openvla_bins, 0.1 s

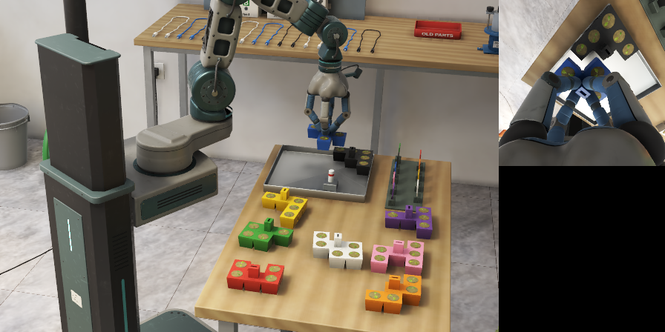R 207 -107 2139, -1 90 43, -22 41 -88, 16, tips 0 -15 157, 15 0 157, 0 20 157, -14 0 157. Base. Camera 1740, 1 -90 -43

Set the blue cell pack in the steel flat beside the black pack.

128 131 131 128 128 128 2 128 128 128 128 128 128 128 128 128 128 128 128 128 128 128
